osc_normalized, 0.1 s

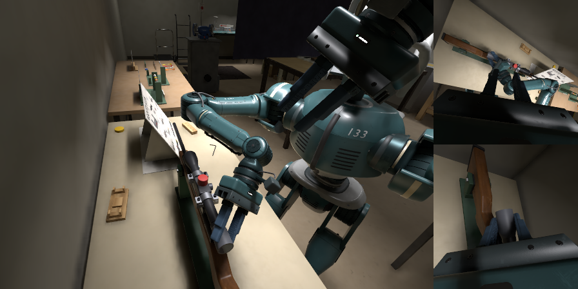R 515 -17 215, 75 28 -61, 66 -28 69, 35. L 454 32 509, 31 -41 -86, -22 -91 35, 30. Base. Camera 727 153 629, -59 -59 -55, -74 67 7

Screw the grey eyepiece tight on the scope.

[-0.001, 0.001, 0.002, -0.029, -0.065, 0.002, 0.97, 0.000, 0.000, 0.000, 0.000, 0.000, 0.000, 0.45, 0.000, 0.000, 0.000]
